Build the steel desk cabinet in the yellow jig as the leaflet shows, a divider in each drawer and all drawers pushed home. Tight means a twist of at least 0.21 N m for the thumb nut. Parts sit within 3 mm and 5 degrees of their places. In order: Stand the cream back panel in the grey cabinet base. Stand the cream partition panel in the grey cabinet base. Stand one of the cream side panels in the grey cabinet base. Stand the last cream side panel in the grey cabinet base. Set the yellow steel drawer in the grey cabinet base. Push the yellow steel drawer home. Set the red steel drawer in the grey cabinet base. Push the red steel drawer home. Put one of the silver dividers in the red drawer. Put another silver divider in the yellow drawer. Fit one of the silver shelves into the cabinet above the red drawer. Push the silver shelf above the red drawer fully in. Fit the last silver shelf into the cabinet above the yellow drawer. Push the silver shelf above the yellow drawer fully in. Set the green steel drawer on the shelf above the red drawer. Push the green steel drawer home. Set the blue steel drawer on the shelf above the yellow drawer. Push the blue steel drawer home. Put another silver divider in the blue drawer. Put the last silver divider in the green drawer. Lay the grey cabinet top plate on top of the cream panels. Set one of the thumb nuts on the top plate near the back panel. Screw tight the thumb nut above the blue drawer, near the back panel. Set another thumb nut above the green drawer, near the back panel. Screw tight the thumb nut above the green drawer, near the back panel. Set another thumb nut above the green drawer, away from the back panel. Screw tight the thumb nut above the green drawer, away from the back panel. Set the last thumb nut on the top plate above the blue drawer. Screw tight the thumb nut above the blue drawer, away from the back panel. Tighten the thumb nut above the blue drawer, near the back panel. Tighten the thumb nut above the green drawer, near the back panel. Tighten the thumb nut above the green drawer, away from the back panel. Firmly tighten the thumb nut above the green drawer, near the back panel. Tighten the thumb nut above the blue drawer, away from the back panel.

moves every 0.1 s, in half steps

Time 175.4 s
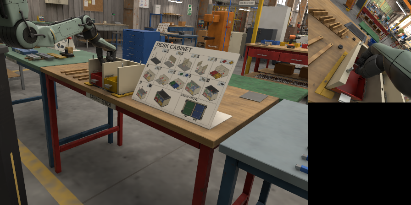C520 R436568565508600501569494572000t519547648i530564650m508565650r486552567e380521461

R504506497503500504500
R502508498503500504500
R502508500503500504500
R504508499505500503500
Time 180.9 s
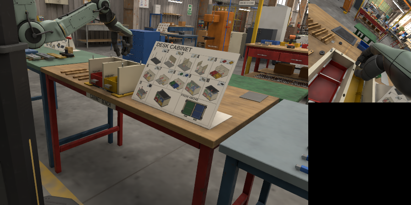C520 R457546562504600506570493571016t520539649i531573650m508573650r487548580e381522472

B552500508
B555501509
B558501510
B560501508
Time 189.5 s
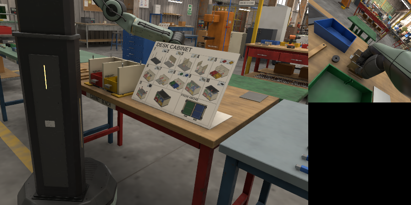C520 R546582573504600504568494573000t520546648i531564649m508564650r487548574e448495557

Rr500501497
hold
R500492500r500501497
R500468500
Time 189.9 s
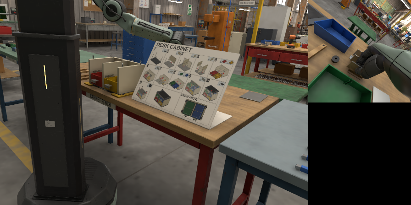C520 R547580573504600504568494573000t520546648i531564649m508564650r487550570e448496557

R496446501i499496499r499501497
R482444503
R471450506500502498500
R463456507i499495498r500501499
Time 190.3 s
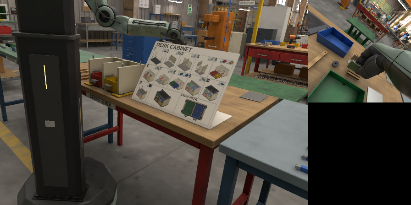C520 R542568574505600504568493573000t520547648i531565650m508563649r486551568e439503558

R451460510500502498500
R441464512500502498500
R433466511500504498500
R427466512499504496500
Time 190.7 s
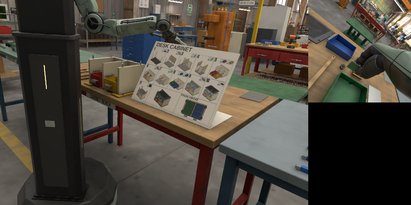C520 R529559576508600503570492571000t520547648i531564649m508563649r486551567e424512561

R420468516499504496500
R414466517497504496500
R408462518498506498500
R406462520500506498500
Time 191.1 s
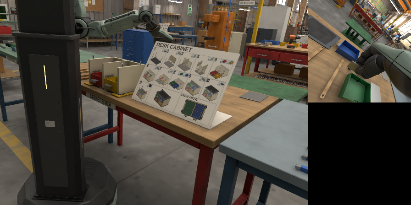C520 R510551580512599501573490568000t520547648i531565649m508563649r486551567e404519564

R412464517497506496500
R433474513
R469488506
hold
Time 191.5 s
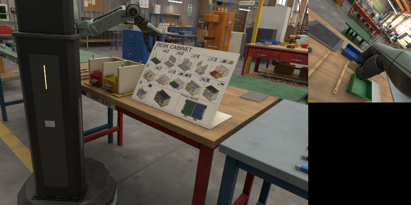C520 R498546582514599499574490566000t520547648i531565649m508563649r486551567e391522566

R504502499500500502500
hold
B496500500
B485500500
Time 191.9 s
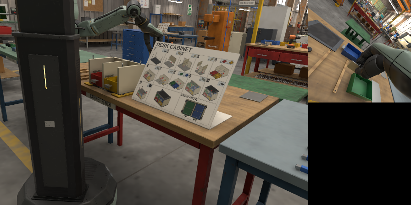C520 R499546581514599499574490566000t520547648i531565649m508563649r486551567e391521565

B471500500
B462500500
B461500500
B468500500
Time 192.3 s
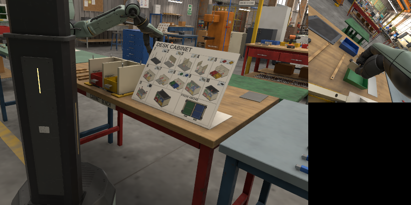C520 R499546563513599500574490566000t520547648i531565649m508563649r486551567e391521551

B482500500
hold
hold
hold
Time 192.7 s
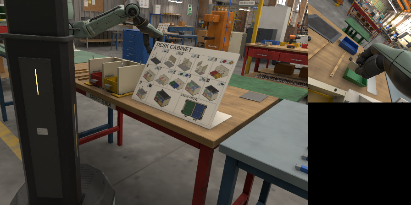C520 R499546563513599499574490566000t520547648i531565649m508563649r486551567e391521546

hold
hold
hold
hold
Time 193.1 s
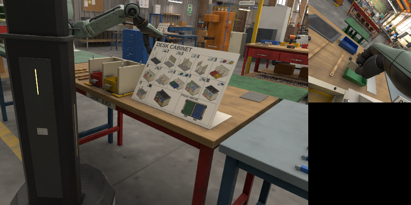C520 R499546561514599500574490566000t520547648i531565649m508563649r486551567e391521546

hold
R500500502
hold
R499504496
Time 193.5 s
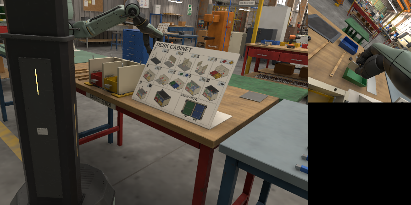C520 R499546562513599500574490566000t520547648i531565649m508563649r486551567e391521546

R500518498e500518500
R498534502e500536500
R500540502e500544500
R500538500e502542500
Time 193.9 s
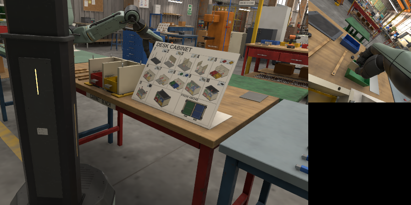C520 R499554562514599500574490566000t520547648i531565649m508563649r486551567e391528546

R500530498e502534500
R500514500e500516500
hold
hold
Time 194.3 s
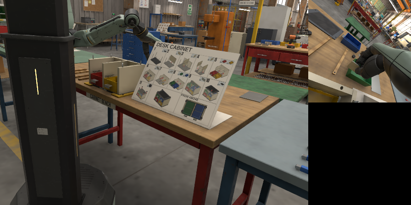C520 R499557562514599500574490566000t520547648i531565649m508563649r486551567e391532546

hold
hold
R480478494500498500500
R458456486500496498500
R439446479500494498500
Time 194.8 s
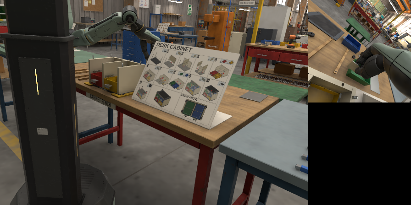C520 R494552561515599500573489568000t520547648i531565649m508563649r486551567e389532546

R425444472500492498500
R418450465500492500500
R413460462498494502500
R410474456497494505500
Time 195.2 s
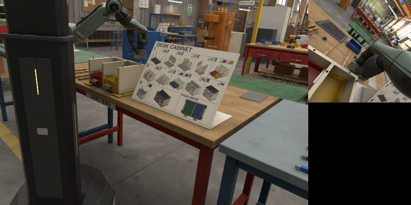C520 R477541553516599500569488571000t520547648i531565649m508563649r486551567e380533547

R410492455495494507500
R423526460496496509500
R441558469496496509500
R468578482
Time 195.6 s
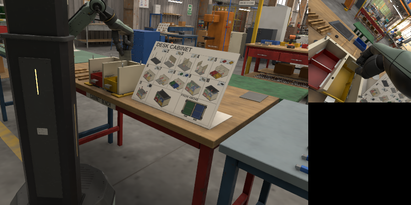C520 R460546545512599498567493574000t520547648i531565649m508563649r486551567e369532553

R491584494
R498572500498500502500
R498552500
R498526500
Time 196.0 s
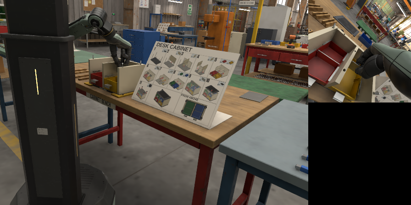C520 R458561544511599498567494574000t520547648i531565649m508563649r486551567e362531556

R498508500
R500500500
hold
hold
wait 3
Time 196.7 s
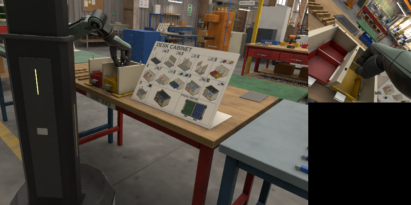C520 R458562544511599498567495574000t520547648i531565649m508563649r486551567e362531556

R500504500502498500500
R502508500504498499500
R502508500506496501500
R500508500506496501500
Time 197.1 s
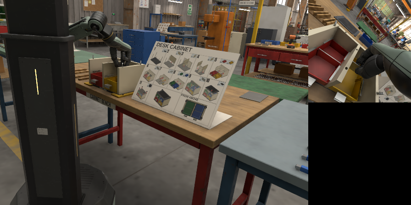C520 R459564544511599501565492575000t520547648i531565649m508563649r486551567e363531556

hold
hold
R500500500
hold
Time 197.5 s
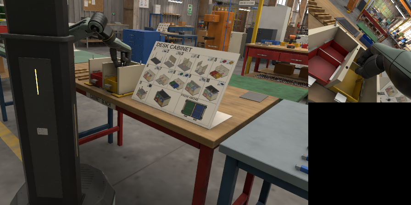C520 R459564544511599502565491576000t520547648i531565649m508563649r486551567e363531556

hold
hold
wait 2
R500502500502498500500
R502504500
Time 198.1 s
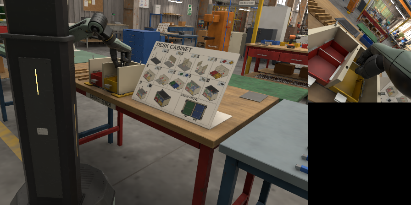C520 R459565544511599503564491576000t520547648i531565649m508563649r486551567e364531556

R502506498
R500508500
R500508500
R498506500500500502500
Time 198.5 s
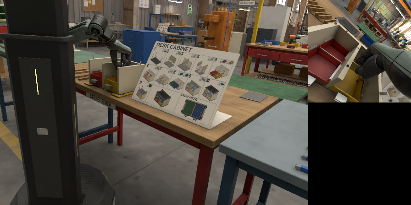C520 R459566544511599503564491576000t520547648i531565649m508563649r486551567e364531556

R498506502503500504500
R498506502
R500504500503500504500
R500504500503500504500
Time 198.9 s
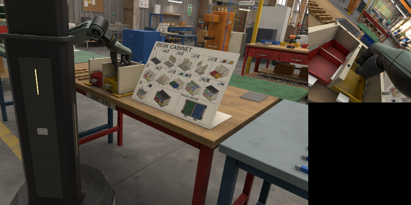C520 R458568544508600505564491576000t520547648i531565649m508563649r486551567e364531556

R502504498503500504500
R502504498503500504500
R502506500503500504500
R502508500503500504500
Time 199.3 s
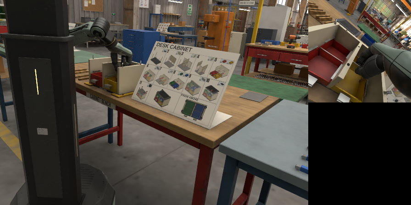C520 R459569544505600507565491576000t520547648i531565649m508563649r486551567e366532555

R502508498505500503500
R502506498
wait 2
R500500500
hold
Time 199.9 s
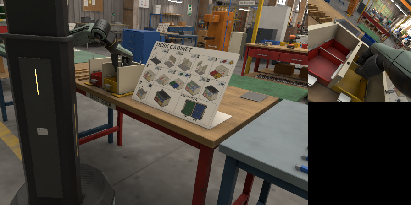C520 R459570544504599509565490576000t520547648i531565649m508563649r486551567e367532554

R500512500
R500532500
R500542500
R500538500
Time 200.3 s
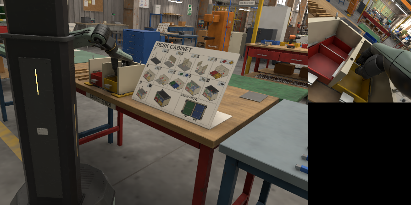C520 R459576544504599509565490576000t520547648i531565649m508563649r486551567e367532555

R500526500
hold
R500502500
hold
hold
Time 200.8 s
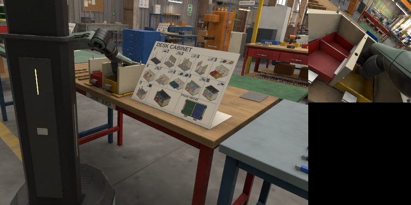C520 R459580544504599509565490576000t520547648i531565649m508563649r486551567e366532555

Rt500506498i499498499m500497498
Rt501500500i500499500m500499500
Rt500499500i500501500m500501500
hold
Rt500499500i500501500m500501500
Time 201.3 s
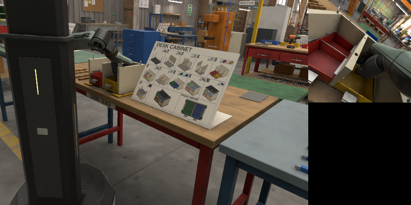C520 R459580544504599509565490576002t520545648i531566650m508565650r486551567e366532555

Ri500501500m500501500
Rt500495500i500505500m500505500r500500501
Rt500494500i500506500m500508500r500498506
Rt500496500r501497508
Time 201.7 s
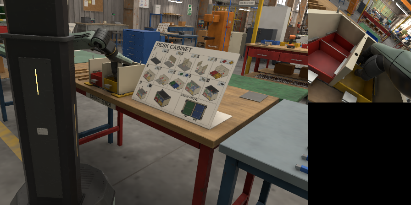C520 R459580544504599509565490576013t520540648i531571650m508571649r486550571e366532555

Rr501498508
Rr500499506
Ri500501500r500500504
hold
Rr500500501
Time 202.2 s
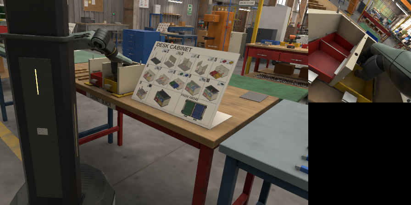C520 R459580544504599509565490576015t520539648i531573650m508573650r487548579e366532555

hold
R500486500t500496500i500504500m500505500r500500501
R500460500t500492500i500508500m500508500
R500434500t500490500i500510500m500510500
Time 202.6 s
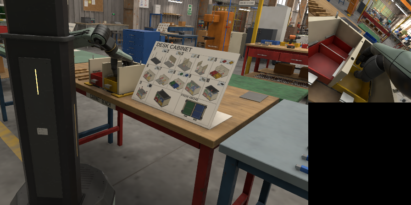C520 R459573544504599509565490576027t520533648i531579650m508579650r487548580e367532555

R500414500t500489500i500511500m500510500
R507406503498504500500t500489500i500511500m500511500
R518408509498510500500t500489500i500511500m500511500
R536432519498520502500t500489500i500510500m500511500
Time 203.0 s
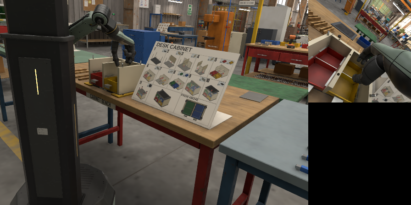C520 R462554545505600507569491572055t520520648i531593650m508594650r487548580e370532552

R559468529494534503500t500489500i500510500m500510500
R555492530496534501500t500489500i500511500m500510500
R527498515t500489500i500511500m500511500
R507498503500504498500t500489500i500511500m500511500
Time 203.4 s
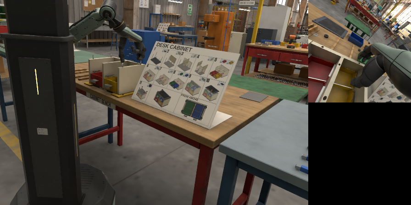C520 R471551550504600504581494559083t519506648i531608650m508608650r487548580e372533550

Rt500489500i500510500m500511500
Rt500489500i500510500m500510500
Rt500489500i500508501m500510500
Rt500491499i499503501m500509500
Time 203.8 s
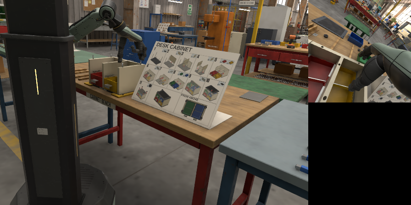C520 R471551550505600504581494558112t519490648i531622650m508621650r487548580e372532550

Ri499502500m500506500
Rr500499507
Ri498505498m498501500r499504533
Ri497504499r497538560
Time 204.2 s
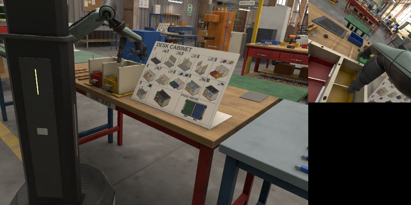C520 R470551550505600504581494558115t519487648i529621650m507625650r487548605e372532550

Rm498500500r494569554
Rr498564527
Rr501534504
Rr502517498
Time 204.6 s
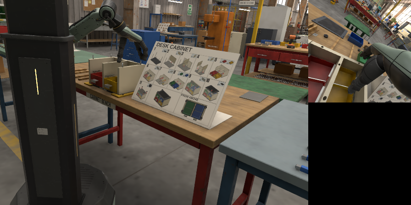C520 R471551550505600504581494558115t519487647i527625649m506625650r483619647e372532550

Rr501509498
B503500495
B509500484
B517500470
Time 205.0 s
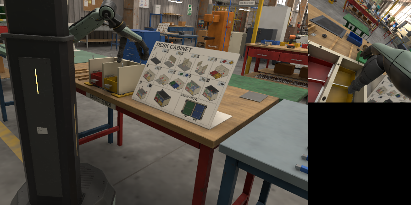C520 R471551549505600504583494556115t519487648i527625649m506625650r484626645e373532552

B524499458
R501500504 B528499449
B529499449
B527499453
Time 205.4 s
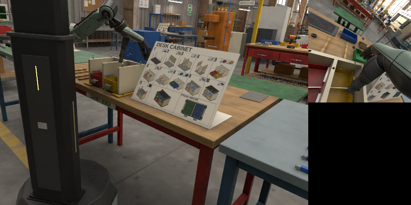C520 R474551548506600503590494543115t519487648i527625649m506625650r484626645e377532564

B522499461
B515499475
B506500490
R498500498
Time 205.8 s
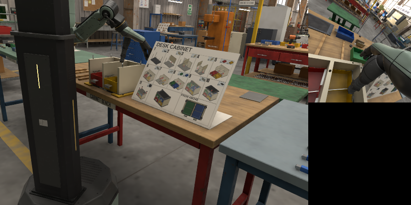C520 R476551547506600502593494537115t519487648i527625649m506625650r484626645e381532571

hold
hold
hold
hold
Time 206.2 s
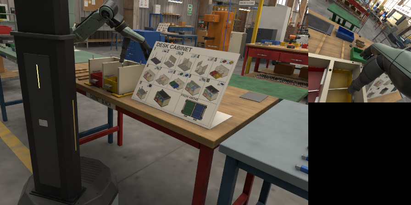C520 R476551547506600502593494537115t519487648i527625649m506625650r484626645e380532571

R528486509496510501500t500503501i500494501m500497500r500497500
R560474515491522504500t500506501i500490501m500493500r500493500
R588472513491530504500t500509501i500489500m500491500r500491500
R606478510493536503500t500510500i500496500m500490500r500490500
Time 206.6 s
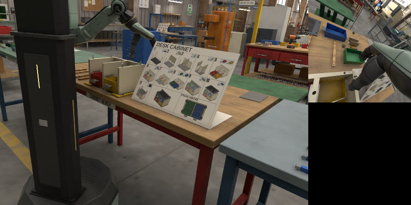C520 R490547549502600496598499520101t520495649i527613650m506617650r484617645e388533566

R615490502494540503500t500504500i500496500m500495500r500495500
R617500491496540501500t500504500i500498500m500495500r500496500
R614508480498540500500t500503500m500499500
R611516474500542498500t500508501i500496501m500498500r500498500
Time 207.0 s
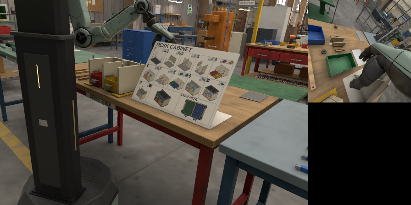C520 R516547546497600494599502488091t520501649i527611650m506612650r484612645e409530562

R608526471502542498500t500501500i500499500
R606532467501540496500i500501500
R599536464501536496500
R591540464501534496500
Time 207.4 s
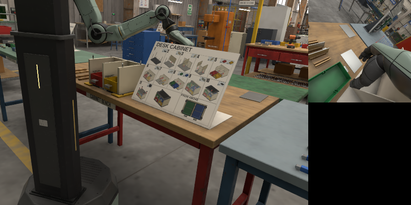C520 R539554539496600497591502460090t520502649i527611650m506611650r484612645e428524561

R583542465501532494500
R575542467501530494500
R568542470501526494500
R556546475501522494500
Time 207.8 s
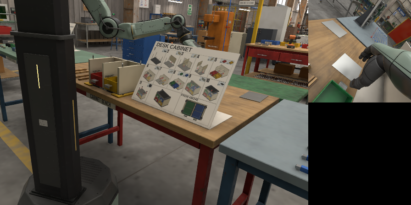C520 R554562533498600498582501443090t520502649i527611650m506611650r484612645e443516559

R548548476501520494500
R541550480501518496500
R524554487500510498500
R509550492500504498500
